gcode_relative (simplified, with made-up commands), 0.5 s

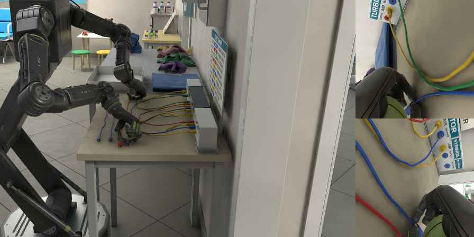R 378 -318 0, -1 -54 -84, 100 -2 0, 0, tips 17 33 106, 19 52 107, 7 44 74, -10 40 66, -21 39 59. L 376 233 -1, -24 49 -84, -90 -44 0, 0, tips 18 -37 105, 19 -56 106, 7 -43 69, -10 -40 62, -21 -39 56. Base. Camera 467 -1667 597, 6 94 -34, 100 -5 3

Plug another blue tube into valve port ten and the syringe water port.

T1 G91 G1 X0.1 Y-1.0 Z-0.6 A0.0 B0.0 C0.0 S0.0
T1 M100 (thumb) 1.3 7.6 -2.6
T1 M100 (index) 0.9 -3.1 -2.6
T1 M100 (middle) 0.1 0.0 -4.2
T1 M100 (ring) 0.1 0.1 -3.2
T1 M100 (little) 0.6 0.1 -3.4
T2 G91 G1 X-0.3 Y1.8 Z0.1
T2 M100 (thumb) -0.2 -1.2 -0.3
T2 M100 (index) 0.4 1.4 0.6
T2 M100 (middle) 0.1 -0.1 -4.3
T2 M100 (ring) 0.2 -1.0 -4.0
T2 M100 (little) -0.8 -1.0 -3.6
